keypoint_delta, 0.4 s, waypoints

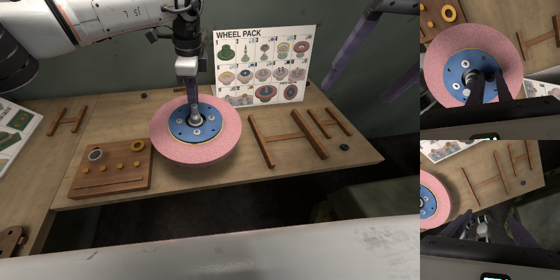R 290 180 256, 0 100 0, 93 0 -36, 96. L -53 335 388, -1 100 0, 6 0 100, 26. Base. Head -5 54. Camera 481, 0 81 59, 100 0 0

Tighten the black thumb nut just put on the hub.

R500500500 L500500500531500476468500525 E500500
